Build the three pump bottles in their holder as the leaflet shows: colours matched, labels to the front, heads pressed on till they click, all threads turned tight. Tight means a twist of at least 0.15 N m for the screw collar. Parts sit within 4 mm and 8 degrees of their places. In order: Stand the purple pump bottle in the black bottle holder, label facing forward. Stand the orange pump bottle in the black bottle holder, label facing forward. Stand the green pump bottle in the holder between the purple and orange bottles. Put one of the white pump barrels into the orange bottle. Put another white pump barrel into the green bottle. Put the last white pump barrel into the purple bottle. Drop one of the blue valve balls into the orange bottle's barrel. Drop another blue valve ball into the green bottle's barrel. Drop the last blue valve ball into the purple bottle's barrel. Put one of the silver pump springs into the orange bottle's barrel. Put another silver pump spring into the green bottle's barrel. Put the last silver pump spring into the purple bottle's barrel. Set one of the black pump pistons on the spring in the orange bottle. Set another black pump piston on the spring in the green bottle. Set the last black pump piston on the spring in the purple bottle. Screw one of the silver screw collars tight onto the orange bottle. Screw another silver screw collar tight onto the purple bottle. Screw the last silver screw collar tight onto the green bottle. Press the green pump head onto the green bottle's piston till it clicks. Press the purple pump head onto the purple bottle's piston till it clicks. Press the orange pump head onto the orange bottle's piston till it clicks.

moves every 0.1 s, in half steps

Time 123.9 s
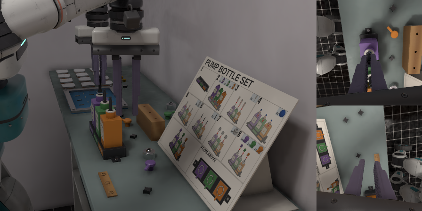C520 R485576442500600500400500495021e440525384 L456589541500600500592500540007e429518611

L498516500
L498510500
hold
hold
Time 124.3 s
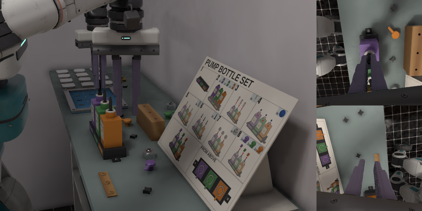C520 R485576442500600500400500495021e440525384 L456592541500600500592500540007e430519611

hold
L502506500
L502512500500500500511
L500510500
hold
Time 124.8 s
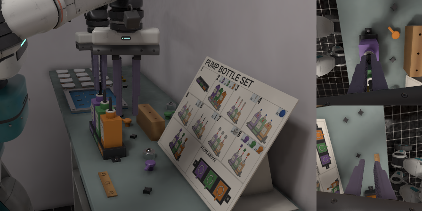C520 R485576442500600500400500495021e440525384 L456593541500600500592500540009e430520611

hold
hold
hold
L500472500
L503444497500496500503
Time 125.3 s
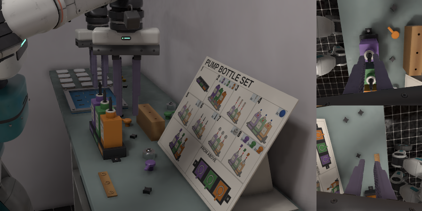C520 R485576442500600500400500495021e440525384 L456589541500600500592500540018e430519611

L517432482500480500500
L531438465500462500513
L548472447500452500500e526468439
L560508436500448500523
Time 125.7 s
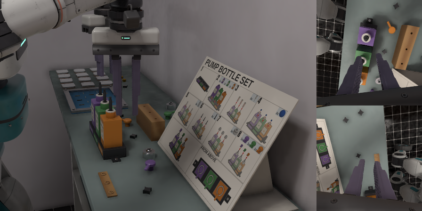C520 R485576442500600500400500495021e440525384 L464580532500600500576500565041e432512602

L563534433500444500500
L562548436500440498507
L557556439500438498500
L555560441500438498500
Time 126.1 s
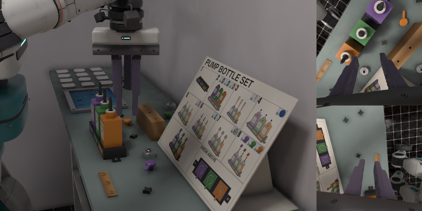C520 R485576442500600500400500495021e440525384 L477590518499600500539500592048e442514586

L553564444500440498500
L551568444500440498500
L550572446500440498500
L547576451500442498500
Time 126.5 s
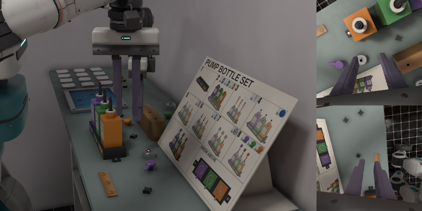C520 R485576442500600500400500495021e440525384 L488605506499600501494499600048e448522569

L540578459500448498500
L533574464499456496500
L522564477499468496500
L510548490500480498500
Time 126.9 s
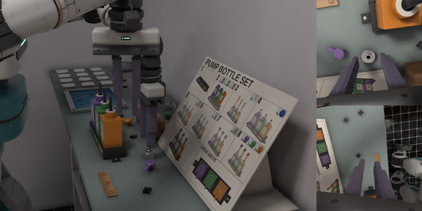C520 R485576441500600500400500495021e440525384 L494619499500600500465499594048e451532558

L505526497
hold
hold
hold
L502514500
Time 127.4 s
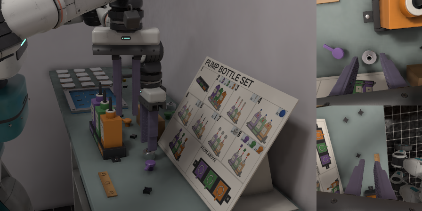C520 R485576442500600500400500495021e440525384 L495621499500600500463500593048e451534557

L504530501
L502532502
L500526500
L500516500
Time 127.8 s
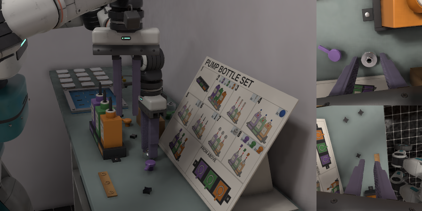C520 R485576442500600500400500495021e440525384 L495627499500600500464500593048e452538556

hold
hold
L500498500500498500475
hold
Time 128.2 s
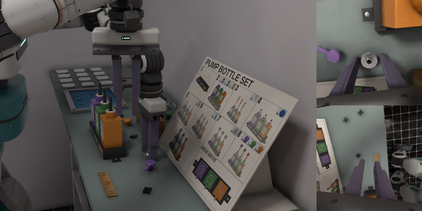C520 R485576442500600500400500495021e440525384 L495628499500600500463500593048e452538556

L500500500
hold
hold
hold
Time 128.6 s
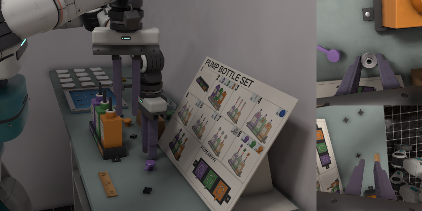C520 R485576442500600500400500495021e440525384 L495628500500600500463500593034e452538556

hold
hold
L498474500500494500500
L496444501500484500500
L490422502500472500500
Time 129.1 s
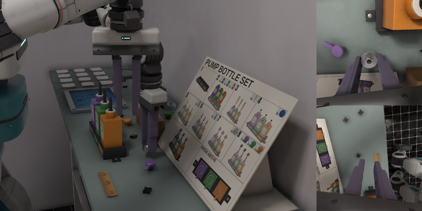C520 R485576442500600500400500495021e440525384 L495622500501600500458500591034e451534557

L480412504500464500500e487436515
L473408508500460500500e481428518
L467410507500458502500
L461414508500458502500
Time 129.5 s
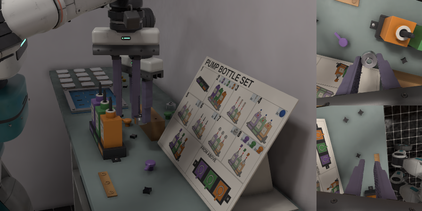C520 R485576442500600500400500495021e440525384 L490602501501600500433501574034e447519561

L455418510500456502500
L450420513500456502500
L444426514500458502500
L437442513500464502500
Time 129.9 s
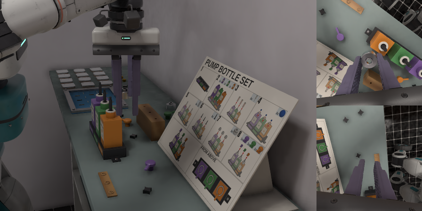C520 R485576442500600500400500495021e440525384 L477583504501600500411501545034e440506567

L437460513500468502500
L455492512500476500500
L477520505500486500500
L490524502500494502500
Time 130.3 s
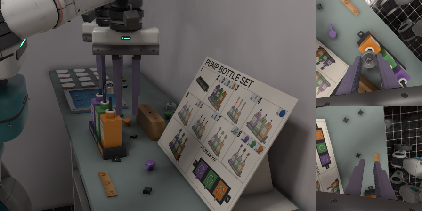C520 R485576442500600500400500495021e440525384 L468582505501600500405501531034e436499571

L498514500
L500506500
hold
hold
hold
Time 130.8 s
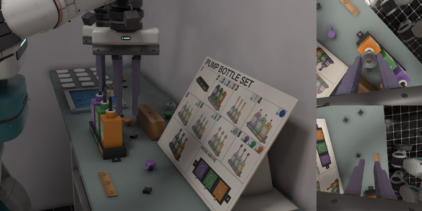C520 R485576442500600500400500495021e440525384 L468584505500600500405500531034e436500571

L500508502
L500518502
L500530502
L500538500
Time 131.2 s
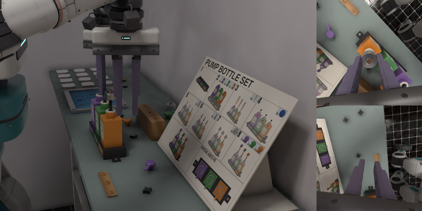C520 R485576442500600500400500495021e440525384 L468587506500600500405500531034e437501571

L500540500
L500534500500508500500
L500526500500544500500
L500518500500584500500
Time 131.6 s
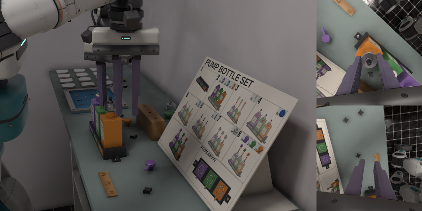C520 R485576442500600500400500495021e440525384 L468595506500600500410500544034e440505571

L502512500500602500500
L502506500500596500500
L500502500498560500500
L500500500
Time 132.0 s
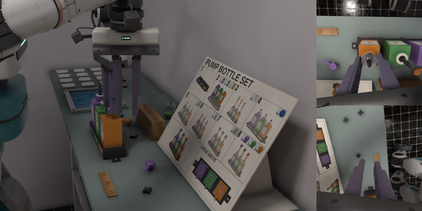C520 R485576442500600500400500495021e440525384 L468597506500600500455500589034e443511574

L500500500
hold
hold
L500506500
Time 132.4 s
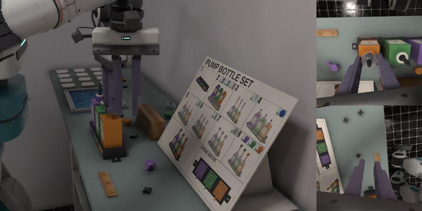C520 R485576442500600500400500495021e440525384 L468597506500600500455500590034e443512574

L500510500502508500500
L500508500502544500500
L500504500500580500500e508516507
L500504500498596500500
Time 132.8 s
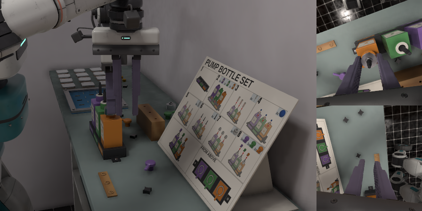C520 R485576442500600500400500495021e440525384 L469598506500600500495500600034e444514575

L498504500500602500500
L498504500500602500500
L500504500500602500500
L500504500500602500500
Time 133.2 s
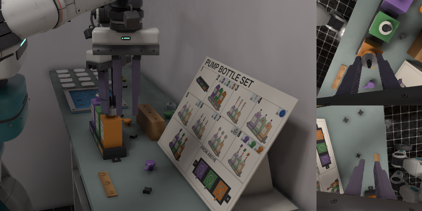C520 R485576442500600500400500495021e440525384 L468598505501600500566500575034e446519576

L498504500500600500500
L498504500500600502500
L500504500500602502500
L498504502500602500500e505516503
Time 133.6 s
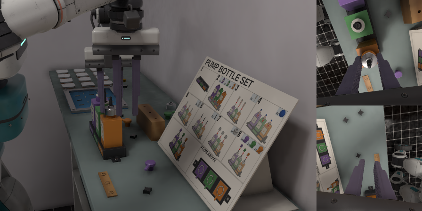C520 R485576442500600500400500495021e440525384 L468598505500600500600500509034e448524577

L498504502500602500500
L500502502500602500500
L500502502502602500500
L500502502502602500500
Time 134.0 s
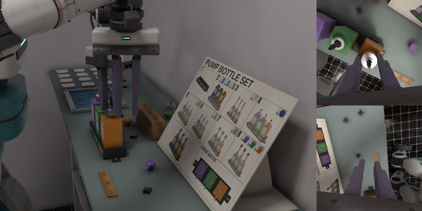C520 R485576442500600500400500495021e440525384 L468598505501600500578499437034e449527578

L500502500500600500500
L500502500500600500500
L500502500500600500500
L500502500500600500500
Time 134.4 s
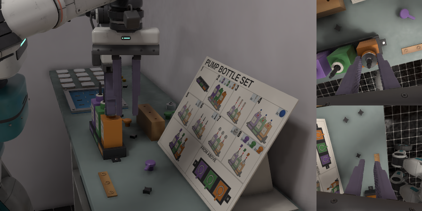C520 R485576442500600500400500495021e440525384 L468598505500600500513500401034e450531579

L500502502500600500500e502508500
L500502502500600500500
L500502500500600500500
L500502500502600500500
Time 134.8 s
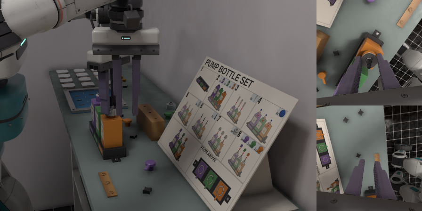C520 R485576442500600500400500495021e440525384 L468598506500600500441500420034e450534579

L500502500500594500500
L500502500500558500500
L500502500500520500500
L500502500500504500500
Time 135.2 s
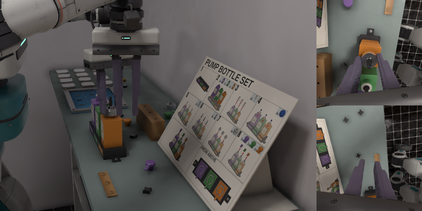C520 R485576442500600500400500495021e440525384 L468598506500600500416500445034e450535579

hold
L500502500500500500510
L500502500500498500509
hold
hold
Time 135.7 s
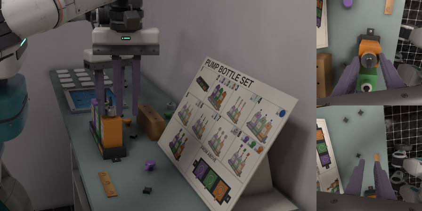C520 R485576442500600500400500495021e440525384 L468599506500600500416500446044e450536579

L500500500500492500500
L500498500500456500500
L500498500500416500500
L500500500500398500500
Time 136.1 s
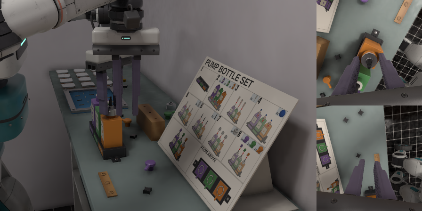C520 R485576442500600500400500495021e440525384 L468598506500600500446500416043e450535579

L500500500500396500500e497482497
L500500500500394500500
L502500498500394500500
L500500500500396500500
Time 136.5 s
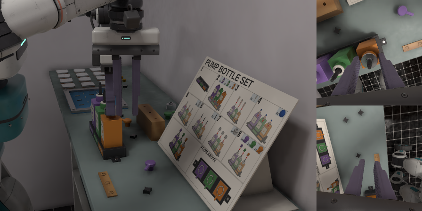C520 R485576442500600500400500495021e440525384 L468599506500600500523500403043e450531578

L500500500500396500500
L500500500500394500500
L500500500500394500500e496480499
L500500500500396500500
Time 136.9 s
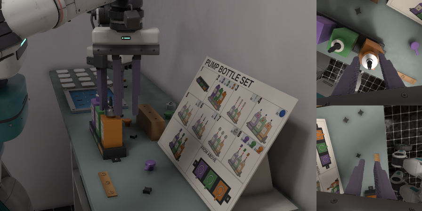C520 R485576442500600500400500495021e440525384 L468598506500600500586500449043e449528578

L500500498498396500500
L500500500500396500500
L500498500500396500500
L500500500500394500500e491474498
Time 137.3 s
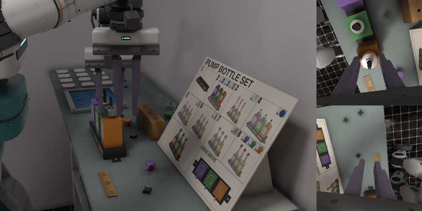C520 R485576442500600500400500495021e440525384 L468598506500600500597500526043e448524578

L500500500500394500500
L500500500500396500500
L500500500500396500500
L500500500500396500500
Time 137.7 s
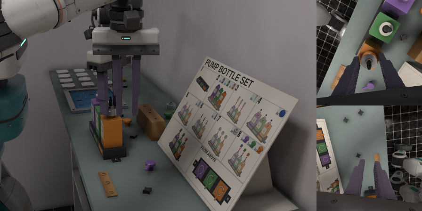C520 R485576442500600500400500495021e440525384 L468598506500600500549500587043e446519577

L500500500500394500500
L500500500500394500500
L500500500500396500500
L500498500500396500500
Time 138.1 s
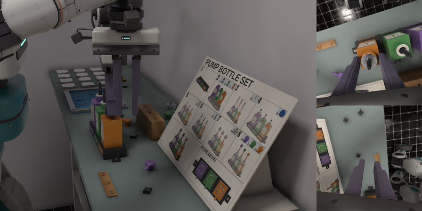C520 R485576442500600500400500495021e440525384 L468598506500600500471500596043e444514575

L500500500500394500500e485466485
L500500500500394500500
L500498500500396500500
L500498500500396500500
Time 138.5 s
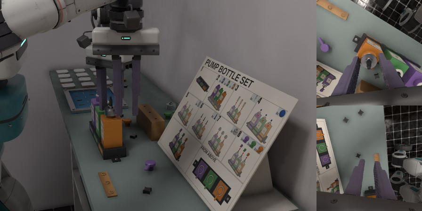C520 R485576442500600500400500495021e440525384 L468598506500600500411500546043e441508572

L500500500500402500500
L500500498500440500500
L500500500500480500500
hold
